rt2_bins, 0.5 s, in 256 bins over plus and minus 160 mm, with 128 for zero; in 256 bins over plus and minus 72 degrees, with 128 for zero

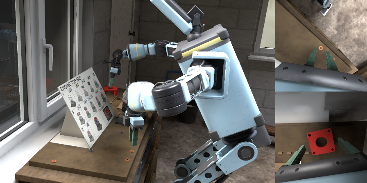R 654 -464 94, 18 4 -98, 21 -98 0, 108. L 335 311 79, -1 -1 -100, -50 86 0, 30. Base. Camera 128 1473 665, 16 -94 -29, -98 -19 7

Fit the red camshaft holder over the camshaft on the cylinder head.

0 128 128 102 128 128 127 4 128 128 128 128 128 128 184 128 128 128
